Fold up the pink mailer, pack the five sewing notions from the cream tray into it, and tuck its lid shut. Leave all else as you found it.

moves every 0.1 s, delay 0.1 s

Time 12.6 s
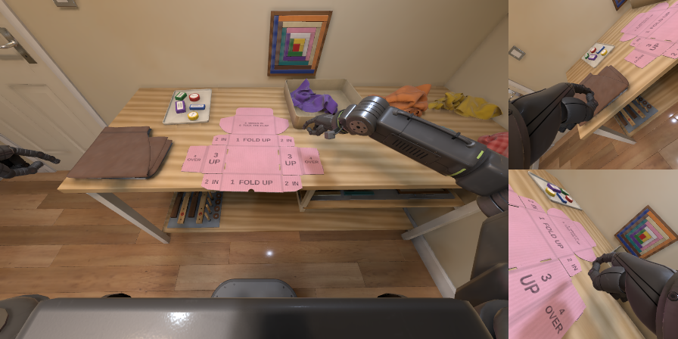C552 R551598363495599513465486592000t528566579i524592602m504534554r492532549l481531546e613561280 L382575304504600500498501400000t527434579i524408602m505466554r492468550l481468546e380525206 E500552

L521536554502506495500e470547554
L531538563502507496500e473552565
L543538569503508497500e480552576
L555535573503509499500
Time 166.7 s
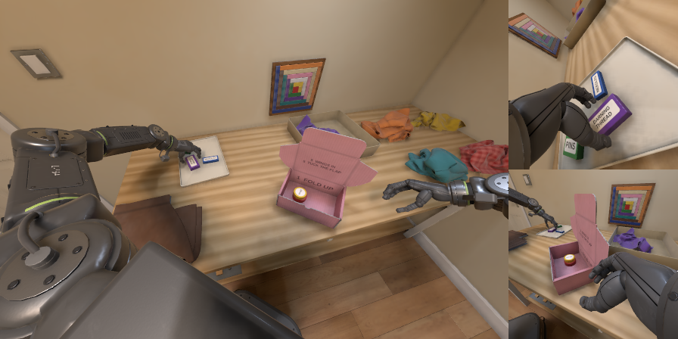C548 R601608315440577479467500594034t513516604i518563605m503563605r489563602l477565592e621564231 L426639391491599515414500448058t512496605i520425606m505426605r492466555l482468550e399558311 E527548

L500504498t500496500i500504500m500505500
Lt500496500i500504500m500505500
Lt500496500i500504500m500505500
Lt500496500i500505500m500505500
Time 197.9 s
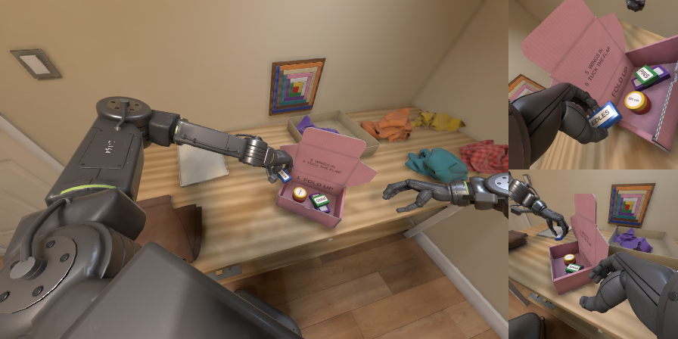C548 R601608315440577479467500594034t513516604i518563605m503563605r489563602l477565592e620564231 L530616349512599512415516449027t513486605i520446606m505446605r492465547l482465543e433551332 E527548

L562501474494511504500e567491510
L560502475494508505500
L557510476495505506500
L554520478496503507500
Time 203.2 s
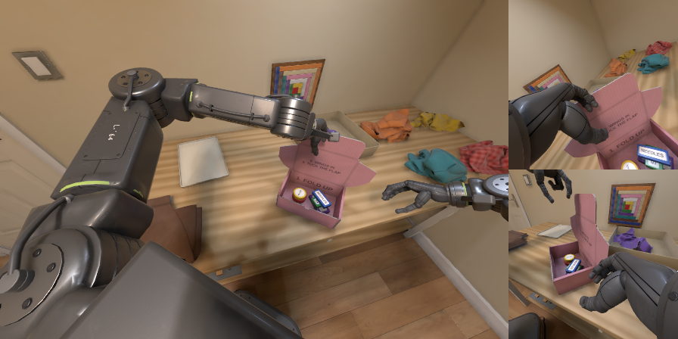C548 R601609315440577479467500594034t513516604i518563605m503563605r489563602l477565592e620564231 L546574347538592505457523412040t513487605i520435605m505434605r492466555l482467550e444537332 E527548

L517490532498501499500
L511498521
L504500509
hold
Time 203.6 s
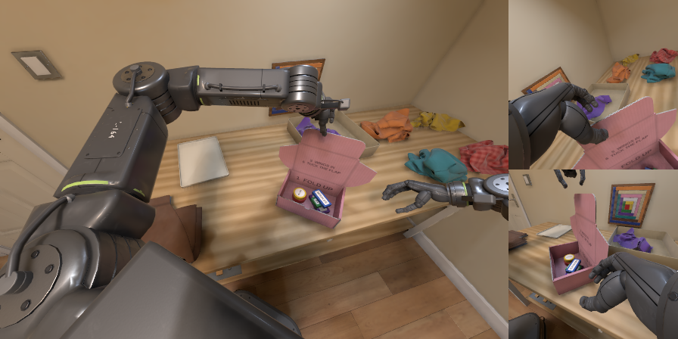C548 R601609315439577479467500594034t513516604i518563605m503563605r489563602l477565592e620564231 L551569356539592502457521412040t513487605i520435605m505434605r492466555l482467550e447537333 E527548

hold
hold
hold
hold
L500500499
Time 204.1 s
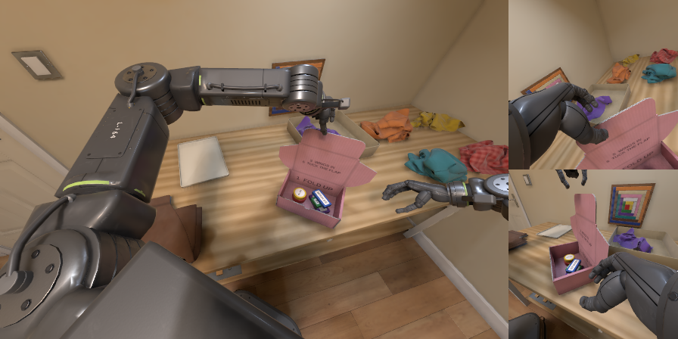C548 R601609315439577479467500594034t513516604i518563605m503563605r489563602l477565592e620564231 L552569356540592503457521412040t513487605i520435605m505434605r492466555l482467550e447537333 E527548

hold
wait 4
R499498499e500502502 Le501500499
Re500505501 Le502502499
Re501508501 Le502506498
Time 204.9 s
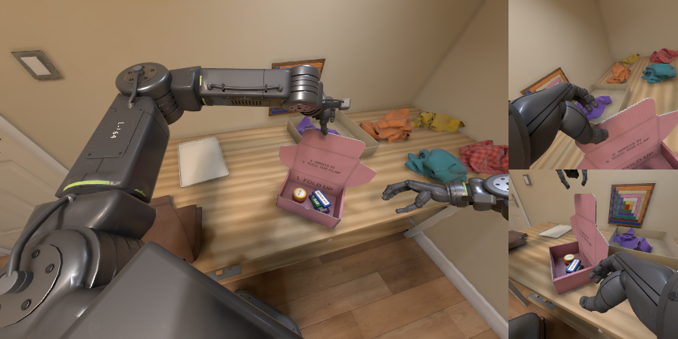C548 R601608315440577479467500594034t513516604i518563605m503563605r489563602l477565592e620564231 L552569356540592503457521412040t513487605i520435605m505434605r492466555l482467550e448537333 E527548

Re501511500 L499498500e502509498
Re501513500 Le502511498
Re501514500 Le502513498
Re501515501 L499498499e503514498
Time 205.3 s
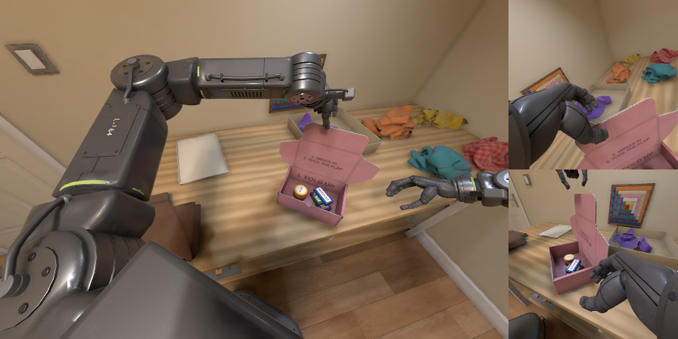C548 R601602315440577479467500594034t513516604i518563605m503563605r489563602l477565592e621562230 L552563356539592503457521412040t513487605i520435605m505434605r492466555l482467550e448534332 E527548

Re501516501 Le503515497
Re501517501 Le503515497
Re501517501 Le503515497
Re500516502 Le504515497
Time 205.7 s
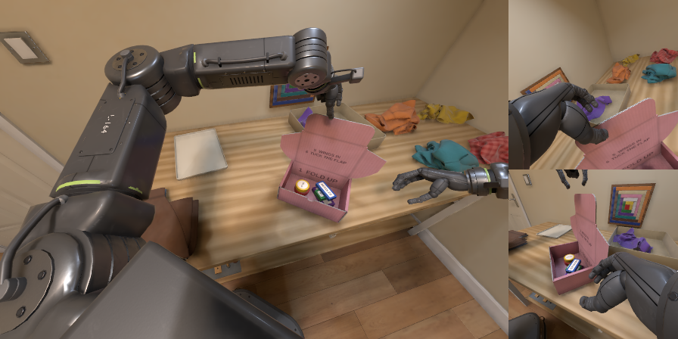C548 R601594315440577479467500594034t513516604i518563605m503563605r489563602l477565592e621559230 L552554356540592503457521412040t513487605i520435605m505434605r492466555l482467550e449530331 E527548

Re500515502 Le504515497
Re500514503 L499500499e504514497
R498500499e500512503 Le503512498
Re499510503 Le503509498
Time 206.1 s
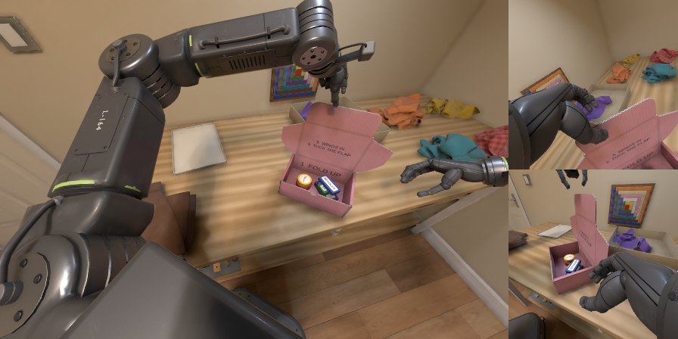C548 R601585315440577479467500594034t513516604i518563605m503563605r489563602l477565592e622555230 L552546356540592503457521412040t513487605i520435605m505434605r492466555l482467550e450526330 E527548

L498500499
hold
hold
hold
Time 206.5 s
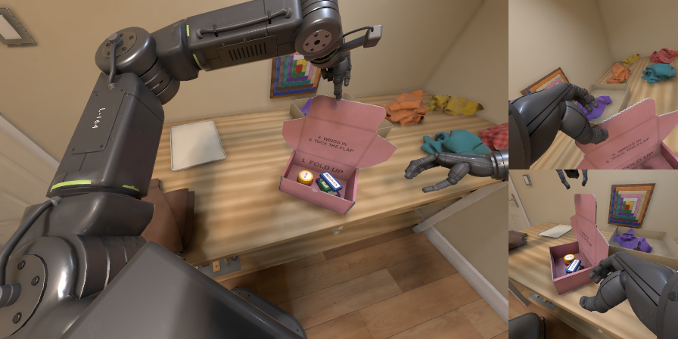C548 R601582315440577479467500594034t513516604i518563605m503563605r489563602l477565592e622554230 L552543356540592503457521412040t513487605i520435605m505434605r492466555l482467550e450525330 E527548

E497501
R499500500 E478503
E449508
E419512
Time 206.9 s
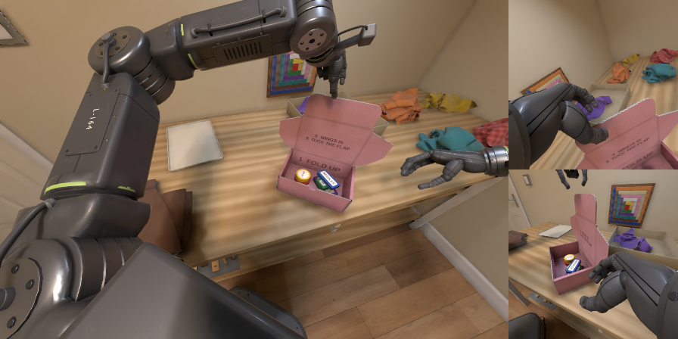C549 R595582322441577475460500592034t513516604i518563605m503563605r489563602l477565592e621554239 L543543360539592506464521409040t513487605i520435605m505434605r492466555l482467550e443524326 E523549

E405514
E413513
E442509
hold
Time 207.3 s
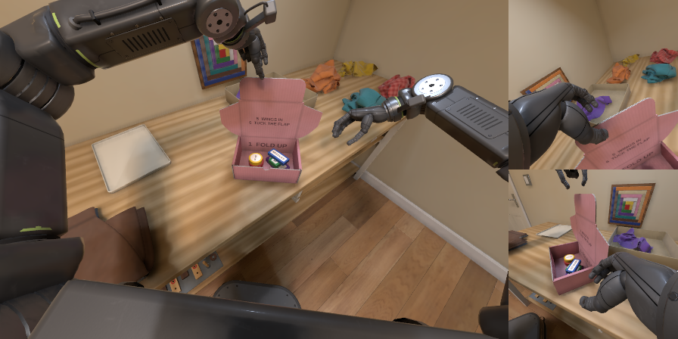C552 R556581350454577456431500572034t513516604i518563605m503563605r489563602l477565592e611553282 L495542368535592519498521402040t513487605i520435605m505434605r492466555l482467550e413523301 E502552

hold
hold
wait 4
Rt500497501i500504501m500501500r500499500
Rt500489501i501512501m501508501r500489496l501495499
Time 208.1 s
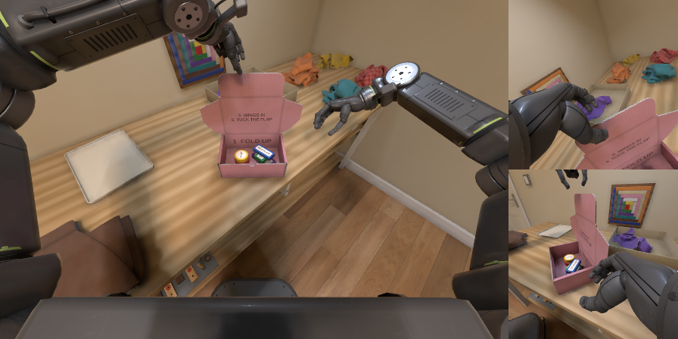C552 R552581353455577454428500569035t513516605i518564606m503563605r489563602l477565592e608552286 L489542368534592520502521402040t513487605i520435605m505434605r492466555l482467550e410523298 E500552

Rt500480500i502519500m501518501r501473479l503480492
Rt500477498i502519499m502523500r502472463l505468475
Rt500483498m501519499r501484464l504474462
Ri501508498r500495477l502488470
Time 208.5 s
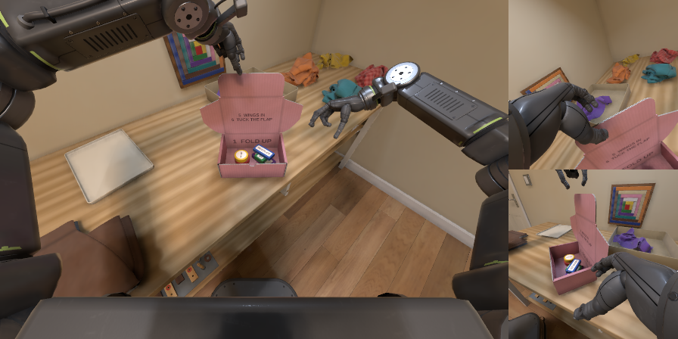C552 R552581353455577454428500569080t512493604i520586605m505585606r491533568l482533568e608552286 L489542368534592520502521402040t513487605i520435605m505434605r492466555l482467550e410523298 E500552

Rr501500491l500499484
hold
Rr501500498l501500498 L499501500499500500500t500497500i500503500m500502500
Rr500501497l500501497 L499507505497500500500t500495500i500505500m500505500
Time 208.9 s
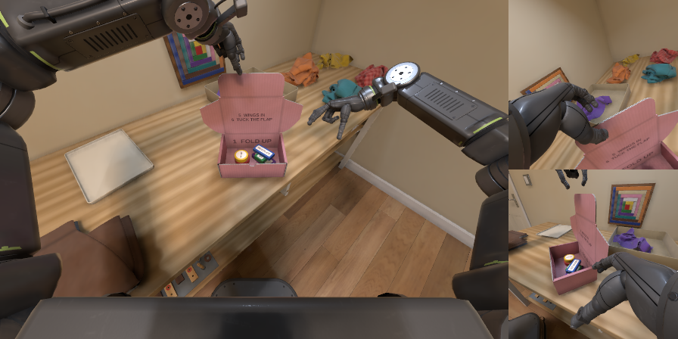C552 R552581353455577454428500569081t512490603i520587605m505589605r492533558l482532553e608552286 L489542368534592520502521402040t513487605i520435605m505435605r492466555l482467550e410523298 E500552

L499513511496501500500
Rr500500498l500500499 L499518511496501500500t500496500i499501500m500501500
Rr500500499 L499520507t500492499i499503500m500503500r500500498l500500498
L499520501t500499500i500501500m500501500r499500500l500499500
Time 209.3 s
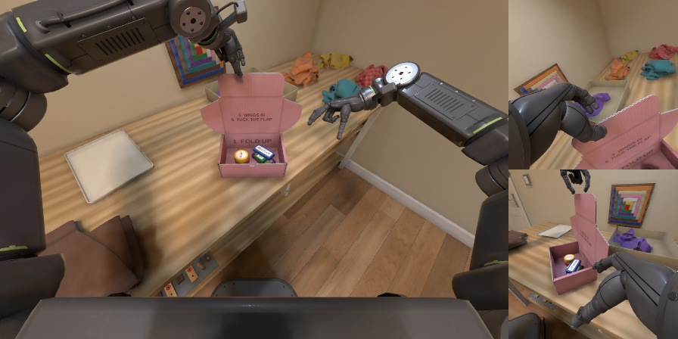C552 R552581353455577454428500569081t512490603i520587605m505590605r492534556l482532550e608552286 L489547371534593516501517401030t513481604i520439605m505438605r492466555l482467550e411526299 E500552

L499519498t500495499i500503500m500504500r500500499l500500499
L499513497t499503500i500499500m500499500r500500501l500500501
Lm500499500
L500502499
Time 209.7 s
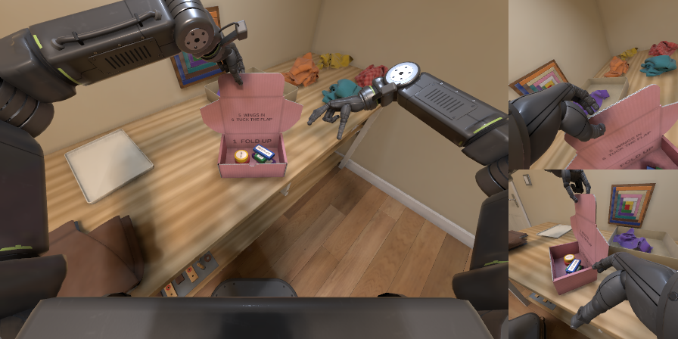C552 R552581353456577454428500569081t512490603i520587605m505590605r492534555l482532551e609552286 L489552371534593516501517401028t513480604i520440605m505440605r492466555l482467550e410528300 E500552

hold
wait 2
Lt500496500i500504500m500505500
hold
Lt500496500i500504500
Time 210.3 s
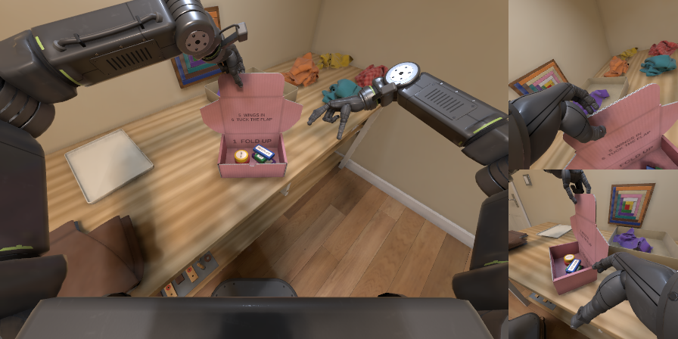C552 R552581353455577454428500569081t512490603i520587605m505590605r492534555l482532551e608552286 L489553371534593516501516401026t512480604i520441605m505442605r492466555l482467550e411528300 E500552

Lt500497500i500504500m500505500
Lt500497500i500504500
Lt500497500i500504500m500505500
Lt500497500i500504500m500505500
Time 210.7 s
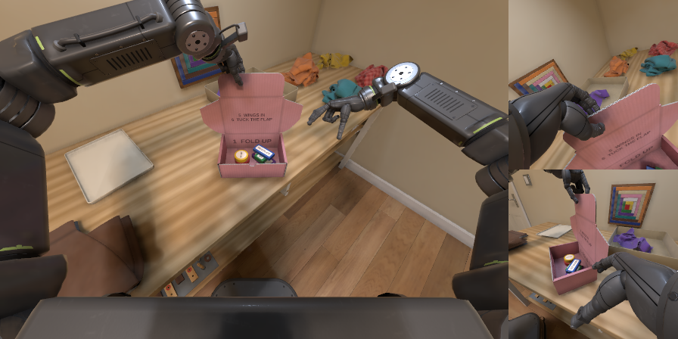C552 R552581353455577454428500569081t512490603i520587605m505590605r492534555l482532551e608552286 L489553371534593516501516401017t513476604i520446605m505447605r492466555l482467550e411528300 E500552

Lt500497500i500504500m500505500
Lt500496500i500504500m500505500
Lt500496500i500504500m500505500
Lt500496500i500505500m500505500
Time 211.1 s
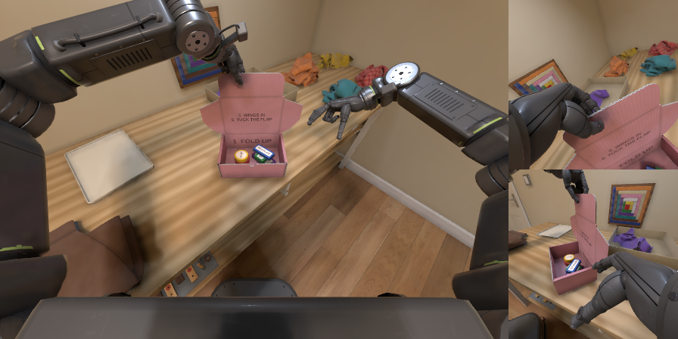C552 R552581353455577454428500569081t512490603i520587605m505590605r492534555l482532551e608552286 L489553371534593516501516401008t513473604i520451605m505453605r492466555l482467550e411528300 E500552

Lt500496500i500505500m500505500
Lt500496500i500505500m500503500
Lt500495498i500502499m500502498
Lt502483493i498507496m499508495r500500498l500500498
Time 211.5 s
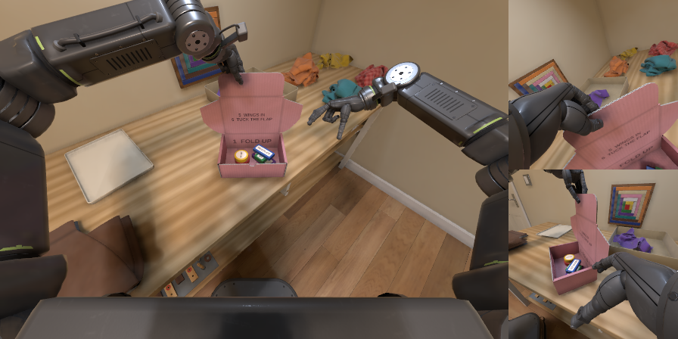C552 R552581353455577454428500569081t512490603i520587605m505590605r492534555l482532551e608552286 L489553371534593516501517401001t513470605i520456606m505457606r492466555l482467550e411528300 E500552

Lt503473486i497511493m499513491
Lt504471484i497513493m498514491r500500498l501500498
Lt504472485m499514491r500500498l501499498
Lt504473486r500500498
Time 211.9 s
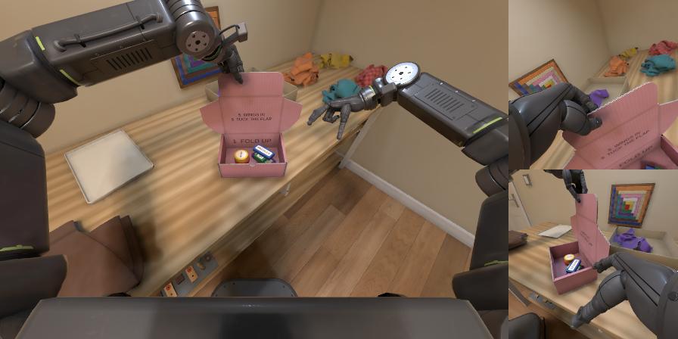C552 R552581353456577454428500569081t512490603i520587605m505590605r492534555l482532551e608552286 L489553371534593516501516401000t512467603i517456604m505458605r492466552l483467547e411529300 E500552

Lr500500498l500500498
Lr500500498l500500498
hold
Lr500500498l500500498
hold
L499498498r500499498l500499498
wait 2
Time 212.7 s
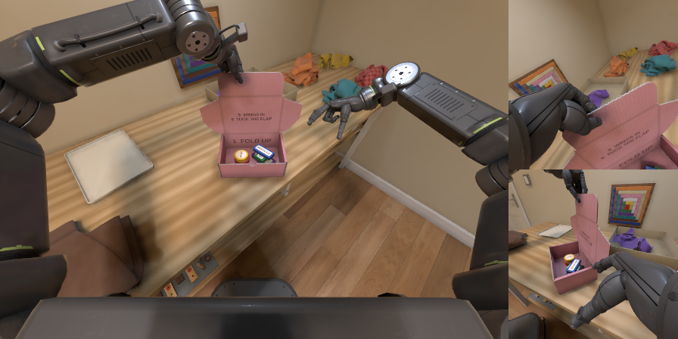C552 R552581353455577454428500569081t512490603i520587605m505590605r492534555l482532551e608552286 L489553371534593516501517401000t512467603i517456604m505458605r492466549l482466544e410528300 E500552

L499500497507500500500
L499502495514500500500t503474486m498515491r499499499l500499500
L499504493519500500500
L499503491521500500500
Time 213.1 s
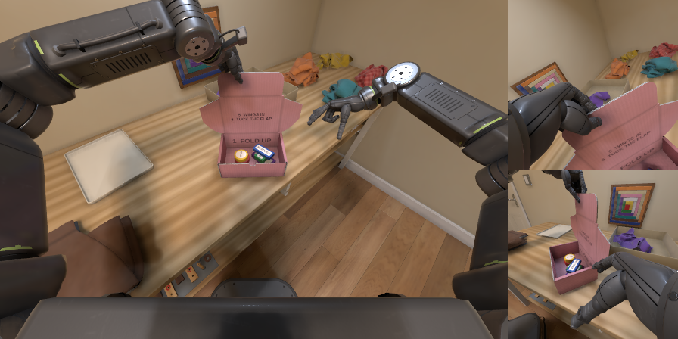C552 R552581353455577454428500569081t512490603i520587605m505590605r492534555l482532551e608552286 L489553370534591524501525403000t512467603i517456604m505458605r492465548l482465543e408530299 E500552

L499504491522500500500
L499504490523500500500e489514496
L499505490523500500500e490516497
L499505489523500500500t502476487i499515493m498516489r500499499e492518498
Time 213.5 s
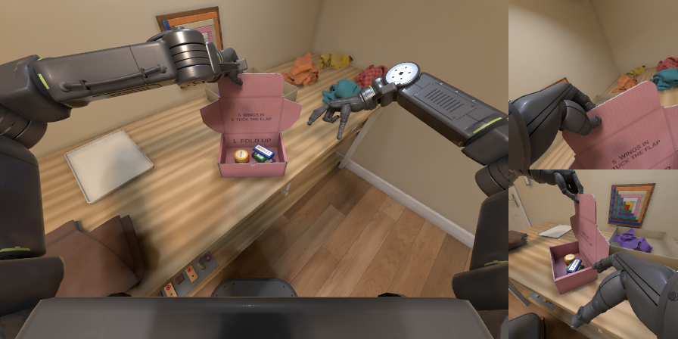C552 R552581353455577454428500569081t512490603i520587605m505590605r492534555l482532551e608553287 L489553369534582547501549413000t513466603i517455605m506457605r491464547l482465543e404534298 E500552

L499506489523500500500e494522500
L500507488524500500500e495525501
L501509488524500500500t500476487i495514494m499515490e497527502
L501510487524500500500e498529502
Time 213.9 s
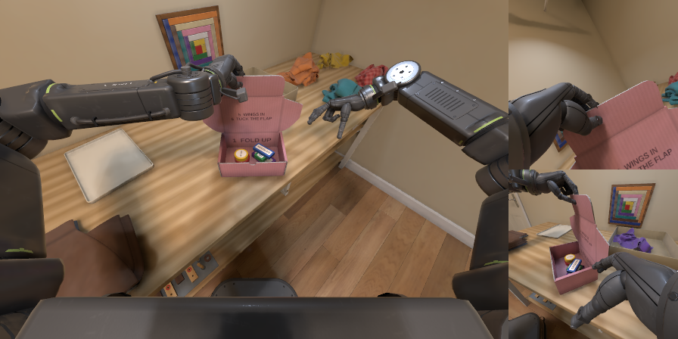C552 R552581353456577454428500569081t512490603i520587605m505590605r492534555l482532551e609552287 L489553366533567567501570429000t515466603i522455605m505458605r491464547l482465543e401540297 E500552

L500512487523500500500e497530501
L499515488523500500500t500477488i500519491e498529501
Re499502501 L499518489523500499500e501532501
L499521489523500499500e501538500
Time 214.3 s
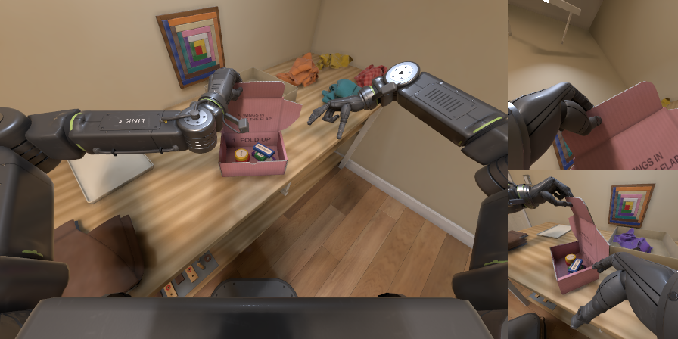C552 R551581353455577454428500569081t512490603i520587605m505590605r492534555l482532551e608553287 L489555362533547582500587451000t513465602i517454605m504457605r491463547l482465543e400549298 E500552

L499523490523501499500i498516492m499516489e502544498
L499525491521501499500e503546496
L499520495515501500500e503535496
Li497514493m498518488
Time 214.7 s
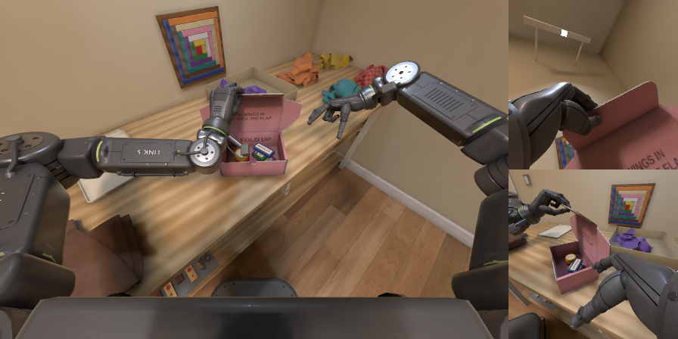C552 R552581353456577454428500569081t512490603i520587605m505590605r492534555l482532551e608552287 L489560358533524592500597475000t513465603i519455605m505456605r491464546l482465543e401562297 E500552

L499506499
Lt500476488i497512495m498517489
Lt499475487i495508496
L500502501
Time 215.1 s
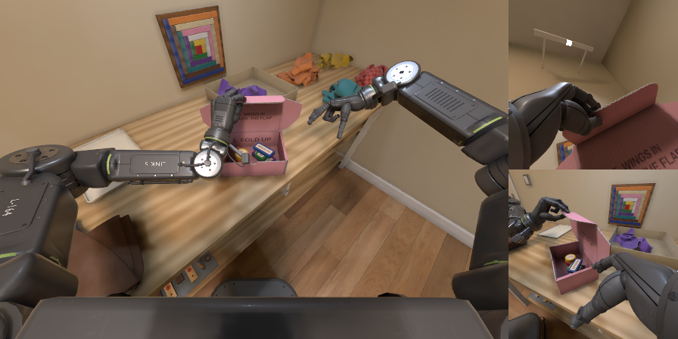C552 R552581353456577454428500569081t512490603i520587605m505590605r492534555l482532551e608552287 L489562358533519592500598479000t513467603i522457604m505457604r491464546l482465543e401564296 E500552

Rt500505501i500495500m500495500 L499505501502500500500t499487494i498504498m499509495
Rt500510501i500489500m500489500 L499510499505500500500t501500500i501501500m500501500
Rt500511501i500490500m500488500 L499515498508500500500t501501500i502500500m500499500e504520497
Rt500512500m500488500 L500518498509500500500t500502500i502499499e504524496
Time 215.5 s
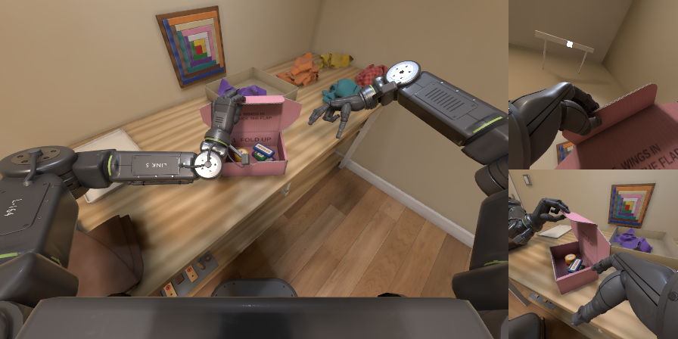C552 R552581353456577454428500569071t513497605i520578607m505582605r492534555l482532551e608552287 L489563357533516593500598483000t513467603i522455605m506455605r491464546l482465543e402566296 E500552

Rt500511500i500493499m500488500 L500520500508500500500t500502500i501499499m500499499e505526495
Rt500511500i500489500m500488500 L500521501507500500500t500503500i501499499m500499499e505527494
Rt500512500i500489500m500488500 L500521502506500500500t500509501i500491500m500491499r500501503l500502502e505526493
Rt500503500i500499500m500499500l500501499 L500521502505500501500t499514501i499484500m500485499l500501503e506524494
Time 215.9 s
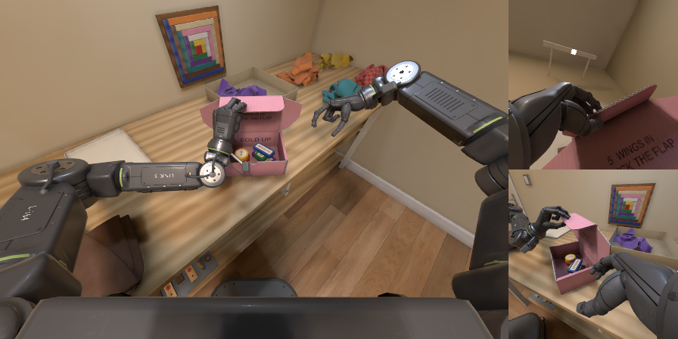C552 R552581353456577454428500569045t513510605i520568606m505567605r492534555l482532551e608552287 L489568357534507594501600492006t513470603i524452604m506450606r491464547l482465543e403575294 E500552

Rt501509499i500497499m500496499r500500499 L500516502i496483500m499485499r500502506l501502504e504518494
Rt500501500i500496500m501498500r499500500 L500507501500499500500i496487499m499490498r500501503l501500502e502513495
Rt500502500i500497500m500497500r499500500 L499493500495499500500i497498500r500500503l500500501
Rt500509499i499494500m500494499r500500499l500500499 L499476498489499499500i499503501m499499499r500501505l500500501
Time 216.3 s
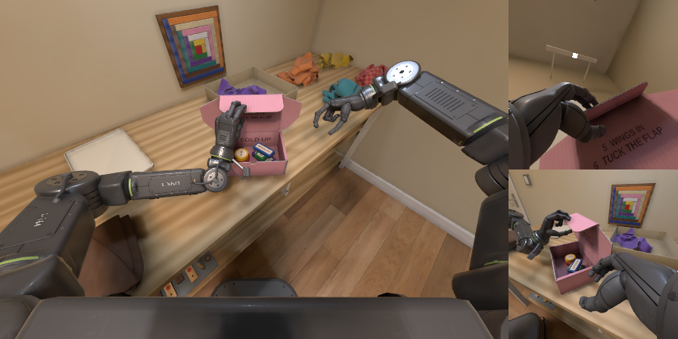C552 R552581353455577454428500569034t513517604i520563605m505563605r491534555l482533550e608552287 L489573358533505594500600495037t512482604i521433604m505432604r491465552l482466547e404580292 E500552

Rt500502500i500499500m500499500r501500500l500500501 L496463491483501500500i500506501m500502500
Rt500499500 L493455479480504501500i499506500m500504501r500501505l500500501e478468496
Rr500500501 L489458472478506501500i499506500m501505501r500500501l500500501e473464492
L487466472478506500500i499503500m501505501r500500499l500500501e474464490
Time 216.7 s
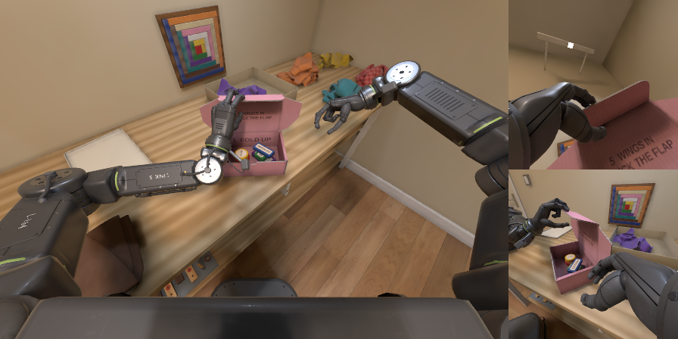C552 R552581353455577454428500569030t513519604i520561605m505561605r492534555l482533550e608552286 L488562354535522591500597476035t512483604i520438605m505434604r491467557l482467548e397571291 E500552

L485478479478504498500i500500501e477470489
L483489488479503496500i500499500l501500501e480477487
L480496493479501493500e482482486
L477500496480500490500e481486483
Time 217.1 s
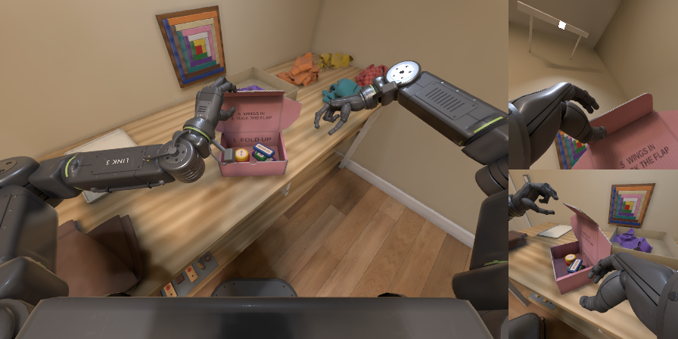C552 R552581353455577454428500569032t513517604i520562605m505561605r492534555l482533551e608552287 L483555348540543581500588453032t512483604i520439606m506438605r491467556l482467549e390562287 E500552

L475502497480499488500
L474503498481499486500l500501501
R500499499500501500500 L473503499481499485500
L473504499482499485500
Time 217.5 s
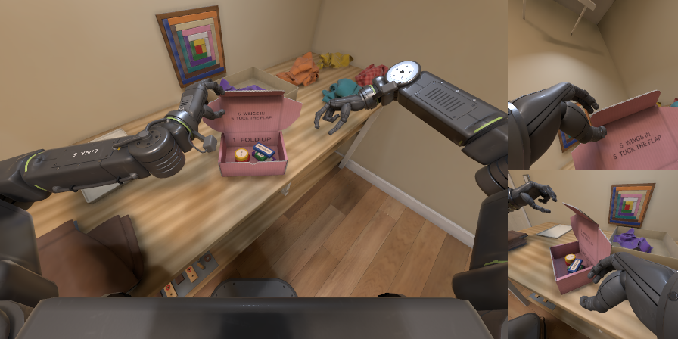C552 R552581353455577454428500569032t513517604i520562605m505561605r492534555l482533551e609552287 L475556347547554570512574434032t512483604i520439605m506438605r491467556l482467550e384559280 E500552

R499499501499503500500 L472505500482500485500
R498498503498505501500 L472506500482501485500
R497497506497509503500 L472507501483503485500
R496497509496513505500 L472507502483505485500
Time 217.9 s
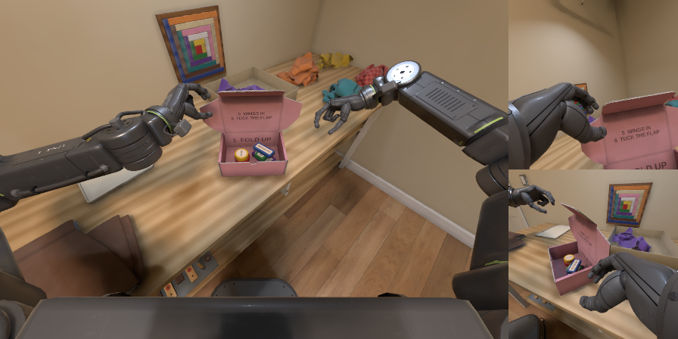C552 R551580354453576454431500572032t513517604i520562605m505561605r492534555l482533551e609552286 L467558346557559557523555420032t512483604i520439605m506438605r491467556l482468550e378556270 E500552

R496496512495517506500 L471507505484506484500
R495495515495519508500 L471507508484507484500
R495495516495521509500 L470509511485508484500
R494495516495522509500 L471510515485510484500
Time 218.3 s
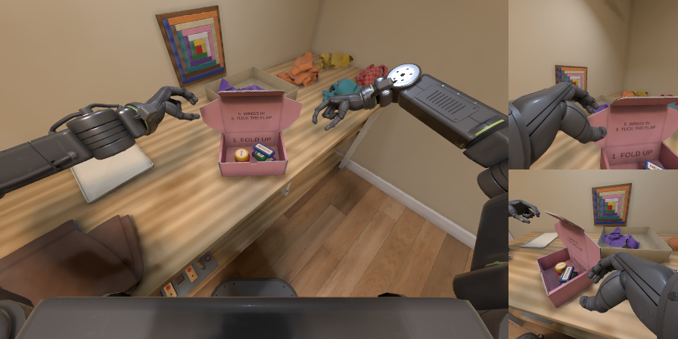C552 R549579359440569460445500584032t513517604i520562605m505561605r492534555l482533551e610554285 L458561348571557542525535410032t512483604i520439605m506439605r491467556l482468550e374554261 E500552

R494495515495522509500 L472511518486510485500
R494495515496521509500e505498494 L475511521488511486500
R494495515497521510500 L481512525489511489500
R494495515498521510500 L489514530490511493500
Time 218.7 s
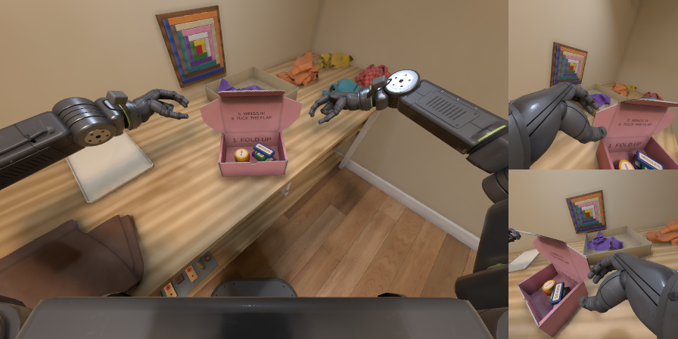C552 R547577365425560474468501595032t513517604i520562605m505561605r492534555l482533551e612553283 L449565354584549523518516403032t512483604i520439605m506439605r491467556l482468550e373552260 E500552

R494495515498522510500 L499518536490511497500
R493495514499522510500 L508523543490512499500
R494495512500519509500 L512522541491511499500
R497497507500512506500 L510515527
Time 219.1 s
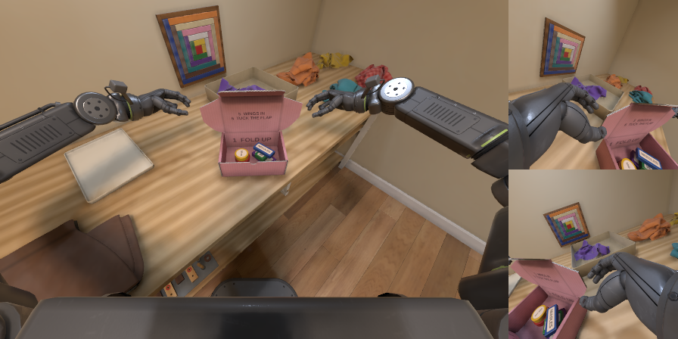C552 R544575370414551493492501600032t513517604i520562605m505561605r492534555l482533551e613553281 L449571366588547506505503400032t512483604i520439605m506439605r491467556l482468550e380557274 E500552

L506507511
hold
hold
hold
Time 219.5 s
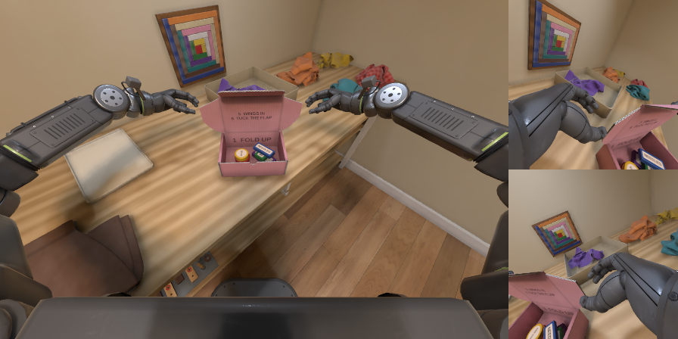C552 R544575372412547499499501600032t513517604i520562605m505561605r492534555l482533551e614553280 L451574371589546501501500400032t512483604i520439605m506439605r491467556l482468550e383559278 E500552

hold
hold
L501499499
L501500499
hold
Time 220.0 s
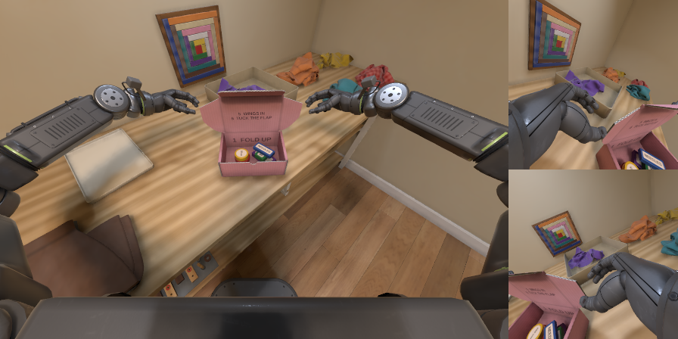C552 R544575372412547499499501600032t513517604i520562605m505561605r492534555l482533551e614553280 L451574371588547501501500400032t512483604i520439605m506439605r491467556l482468550e383559278 E500552

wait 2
R499499499
hold
Re498510502
Re498516501
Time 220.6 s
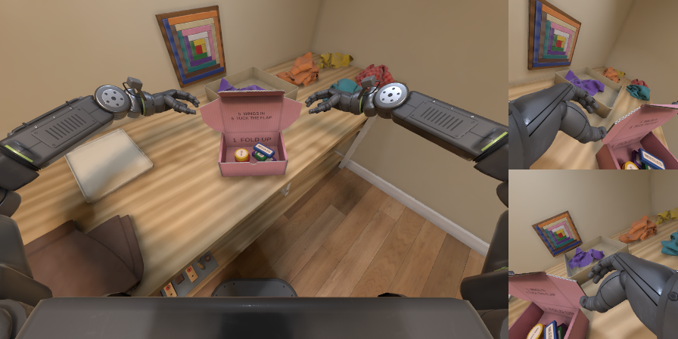C552 R544575372412547499499501600032t513517604i520562605m505561605r492534555l482533551e613553281 L451575371588547501501500400032t512483604i520439605m506439605r491467556l482468550e383559278 E500552

Re498519500
hold
hold
hold
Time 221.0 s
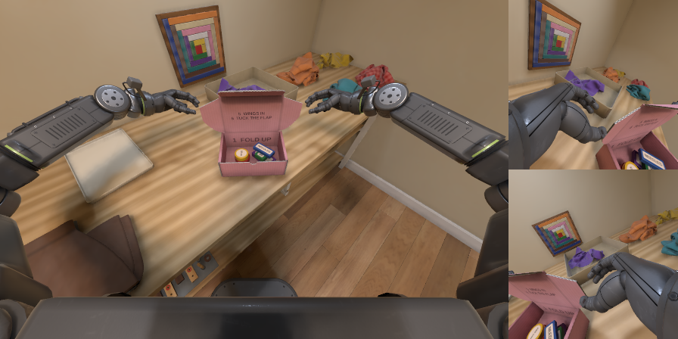C552 R544575372412548499499501600032t513517604i520562605m505561605r492534555l482533551e613558280 L451575371588547501501500400032t512483604i520439605m506439605r491467556l482468550e383559278 E500552

hold
R497500501500504500500 L500499495500493501500
R493500503500507500500 L501499492500486501500
R490499504500508500500 L501499488500481501500
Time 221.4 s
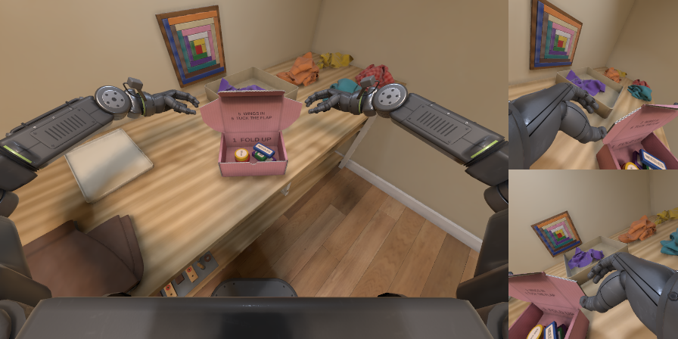C552 R543575373412548502503501600032t513517604i520562605m505561605r492534555l482533551e613557280 L451575370588548506508499400032t512483604i520439605m506438605r491467556l482468550e381557276 E500552

R488498502501506500500 L502499487500481500500
R488498501 L504498489500485499500
R488499500 L507498493501489499500e498494497
R488499499 L513498498501493499500e503499505
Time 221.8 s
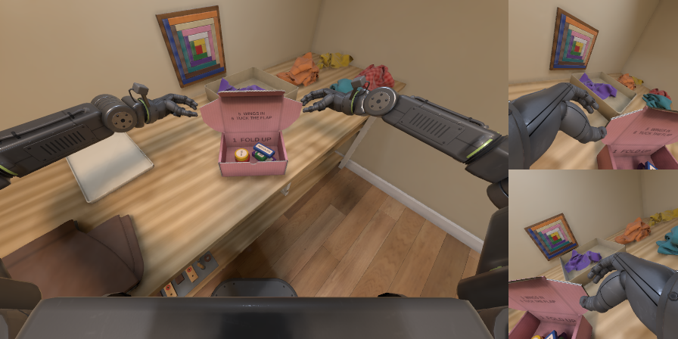C552 R539575374412547507508500600032t513517604i520562605m505561605r492534555l482533551e612555282 L452575368585547523526500403032t512483604i520439605m506439605r491467556l482468550e379552272 E500552

R489500499 L519499502
R489500499 L522499503
R490499499 L520499503
L514499501
